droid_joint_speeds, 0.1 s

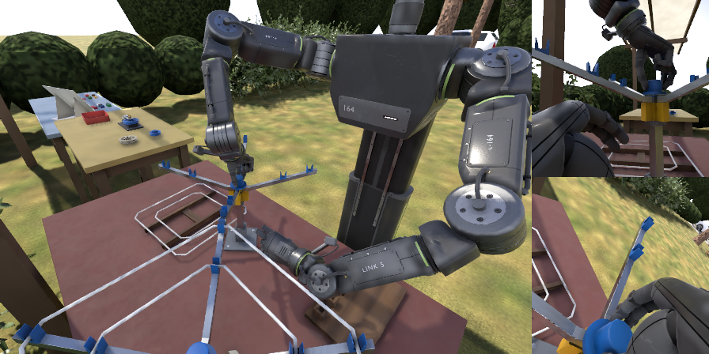R joints 108 29 -141 101 118 -81 -159, 401 -236 252, -1 0 -100, -86 -51 1, 27, tips 12 20 104, 20 59 105, 5 59 105, -8 34 53, -18 33 48. L joints 56 22 -108 66 17 45 79, 423 -66 160, -41 -74 -53, -52 67 -53, 40, tips 12 -13 105, 20 -66 105, 5 -65 105, -9 -34 55, -18 -33 50. Torso joints 841. Base. Camera 774 274 641, -59 -62 -52, -72 69 1

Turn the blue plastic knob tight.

[-0.05, 0.33, -0.01, -0.27, 0.74, 0.27, 0.88, 0.86, -0.001, 0.009, 0.000, 0.000, 0.000, 0.000, 0.000, -0.012, -0.009, 0.000, -0.001, -0.010, 0.004, 0.000, -0.012, -0.01, -0.01, 0.00, -0.02, 0.00, 0.02, -0.01, 0.50, 0.000, 0.000, 0.000, 0.000, 0.000, 0.000, 0.000, 0.000, 0.000, 0.000, 0.000, 0.000, 0.000, 0.000, 0.000, 0.006, 0.000, 0.000, 0.00]
